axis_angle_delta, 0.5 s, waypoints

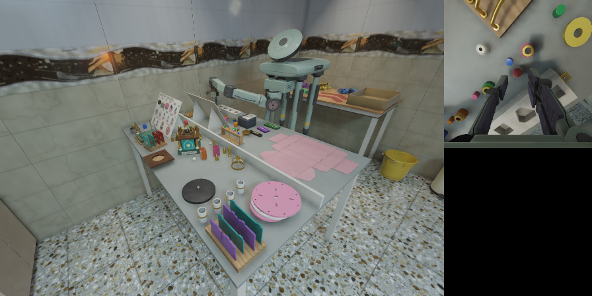R 373 -618 67, 0 0 -100, -70 -71 0, 37. Base. Camera 1434 946 663, -50 -70 -51, -80 60 -4

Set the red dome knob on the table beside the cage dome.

position: -0.1 0.1 -4.1; rotation: -0.86 0.48 -0.14 0.1
base: 0.0 0.0 0.0
